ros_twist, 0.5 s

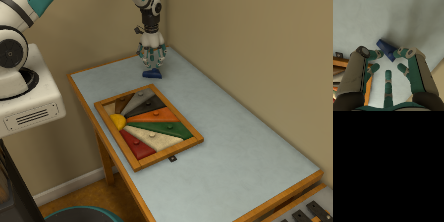R 618 293 79, -1 0 -100, 77 -64 -1, 48, tips 0 -32 146, 31 -10 147, 19 26 146, -19 26 147, -31 -10 146. Base. Camera 113 -744 763, 37 67 -65, 87 -49 -2

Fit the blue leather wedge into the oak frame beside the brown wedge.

twist: {linear: {x: 0.008, y: 0.006, z: -0.018}, angular: {x: 0.00, y: -0.01, z: 0.01}}
gripper: {position: 0.049}
thumb: {thumb_x: 0.000, thumb_y: 0.000, thumb_z: 0.000}
index: {index_x: 0.000, index_y: 0.000, index_z: 0.000}
middle: {middle_x: 0.000, middle_y: 0.000, middle_z: 0.000}
ring: {ring_x: 0.000, ring_y: 0.000, ring_z: 0.000}
little: {little_x: 0.000, little_y: 0.000, little_z: 0.000}
cmd_vel: {linear: {x: 0.000, y: 0.000}, angular: {z: 0.000}}
